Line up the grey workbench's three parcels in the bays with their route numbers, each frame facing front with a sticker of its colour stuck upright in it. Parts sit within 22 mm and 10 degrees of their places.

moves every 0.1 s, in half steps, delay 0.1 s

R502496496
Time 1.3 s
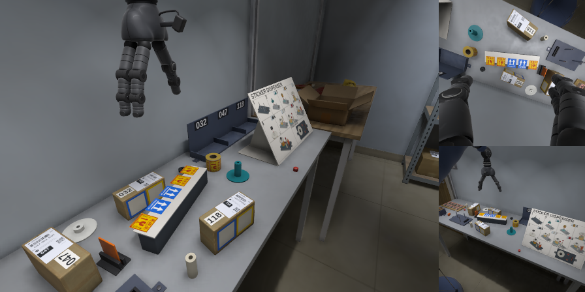C527 R460530375500600500469500405152t500408677i515590678m485590678e571423372

Rt500498499i500503499m500503499
Rt500490494i500510495m500510495
R501498499t500481487i500520488m500520488
Rt500477482i500524484m500524484
Rt500481485i500520486m500520486
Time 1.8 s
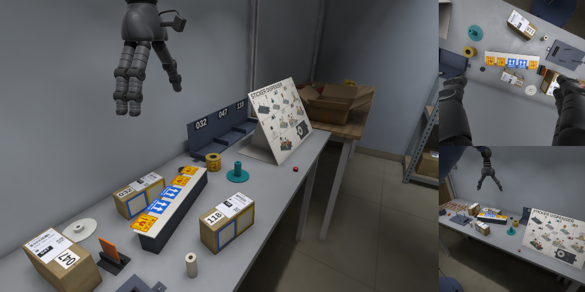C527 R460531376500600500469500405152t500396669i515603672m485603672e570423372

R502496496
hold
hold
hold
hold
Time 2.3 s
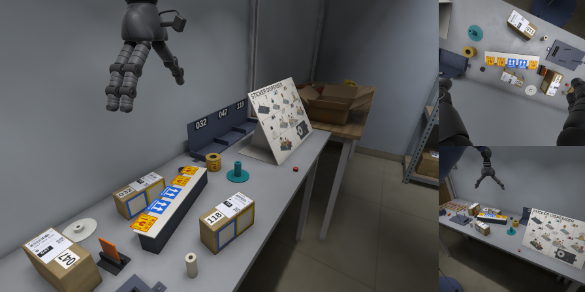C527 R460530375500600500469500405152t500381657i515618660m485618660e571423372

hold
Re498502507
hold
Re497498511
Re495496513
R500498497e495492513
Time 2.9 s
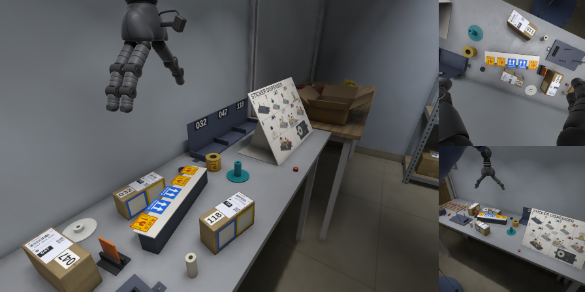C527 R460530375500600500469500405152t500381657i515618660m485618660e570422372

Re495494513
R503498497e497494514
R503498497e497492514
Re494490514
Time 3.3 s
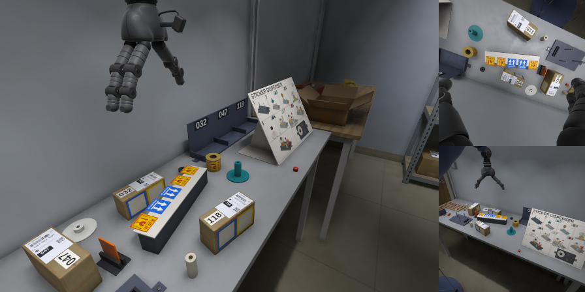C527 R460531375500600500469500405152t500381657i515618660m485618660e570420374

Re493488515
Re494486517
Re494486517
Re492486518
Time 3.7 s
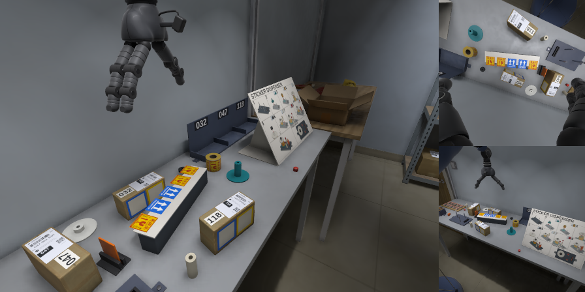C527 R460531375500600500469500405152t500381657i515618660m485618660e568416377

Re492486518
Re492484518
Re491484520
Re490482518
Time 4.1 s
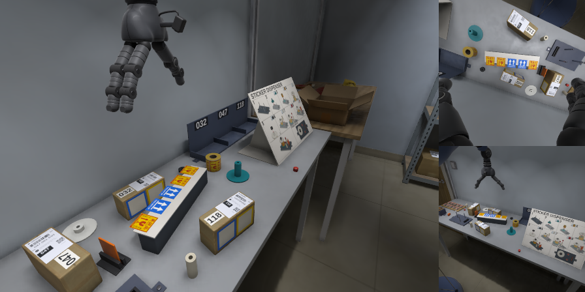C527 R460531375500600500469500405152t500381657i515618660m485618660e567412380

Re490482518
Re490482518
Re490482518
Re490484518
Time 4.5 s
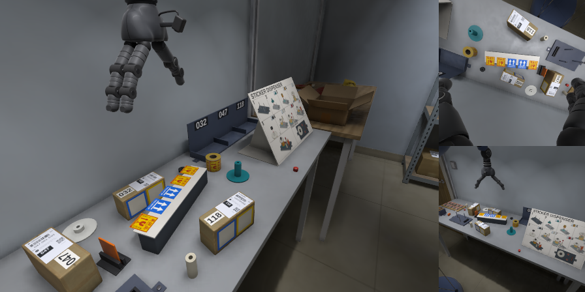C527 R460531375500600500469500405152t500381657i515618660m485618660e564406383

Re488484517
Re488482517
Re488482517
Re488482517
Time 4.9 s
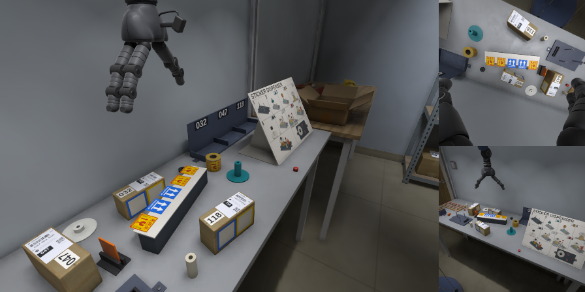C527 R460531375500600500469500405152t500381657i515618660m485618660e562401385

Re487482515
R500496497e487482515
Re487484515
Re488484514
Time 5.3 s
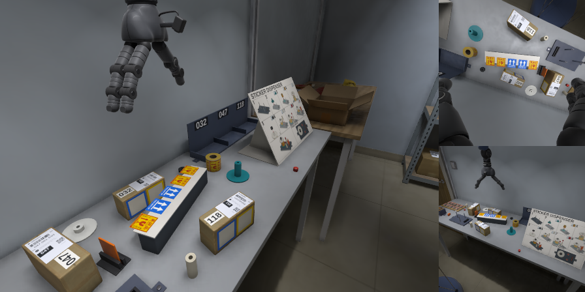C527 R460531376500600500469500405152t500381657i515618660m485618660e558396388

R502496496e488484514
Re488484514
Re488484514
Re487484512
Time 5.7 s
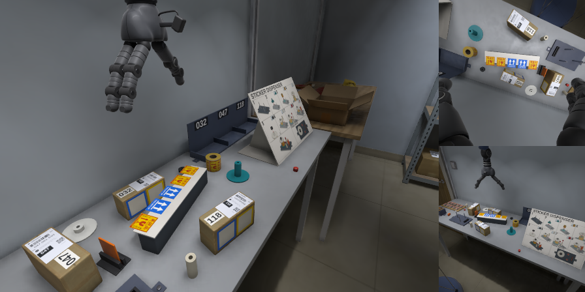C527 R460531376500600500468500405152t500381657i515618660m485618660e555391390

Re487486512
Re487486512
Re487484512
R502494496e487484512
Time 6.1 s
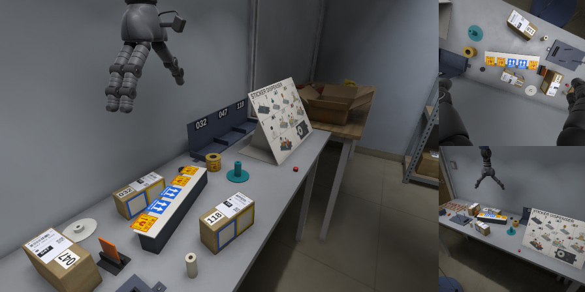C527 R460531375500600500468500405152t500381657i515618660m485618660e552386392

Re487484512
Re486484511
Re486486511
Re488490511
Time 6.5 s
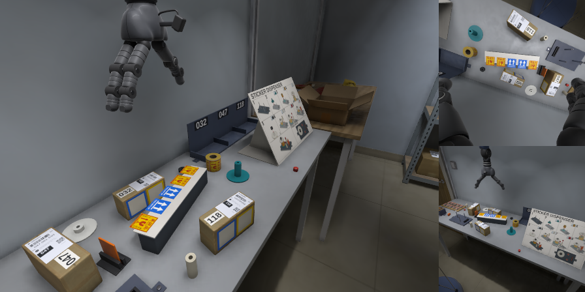C527 R460531375500600500469500405152t500381657i515618660m485618660e548381394

Re491492508
Re493494507
Re494496506
Re494496506
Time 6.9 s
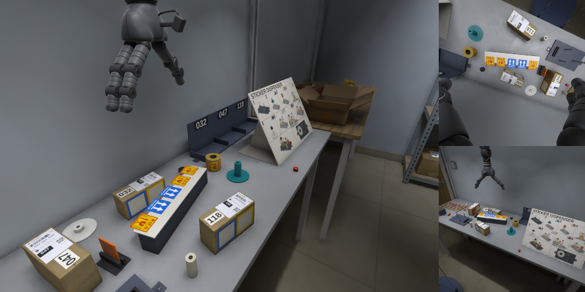C527 R460531375500600500469500405152t500381657i515618660m485618660e546378395

Re494498506
R500494497e497498506
Re497500506
hold
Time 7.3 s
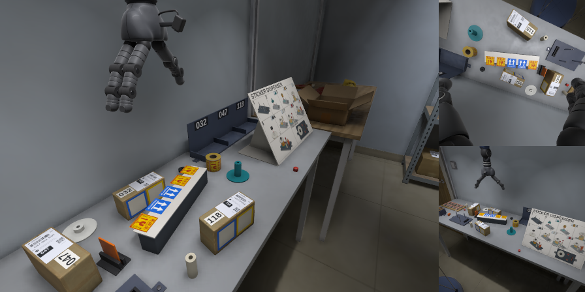C527 R460531375500600500469500405152t500381657i515618660m485618660e544376396

hold
hold
hold
hold
B499498500
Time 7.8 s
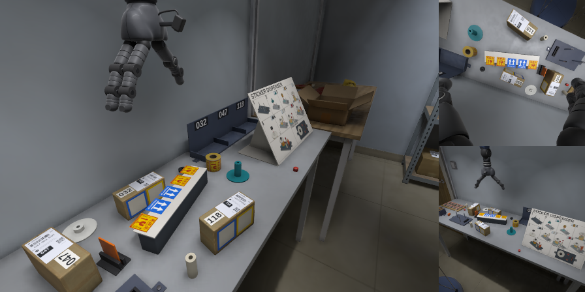C527 R460531375500600500469500405152t500381657i515618660m485618660e544376396

B497494500
B495489500
B493485500
B492481500
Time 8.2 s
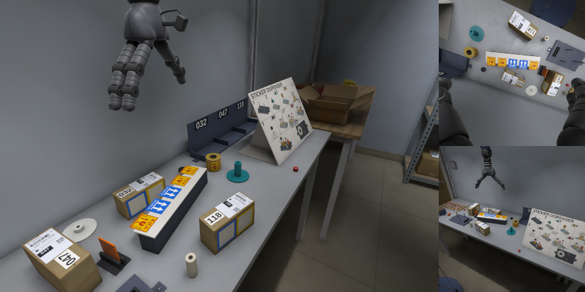C527 R462530377500600500469500405152t500381657i515618660m485618660e546376398

B490477501
B488473501
B486469500
B485466500
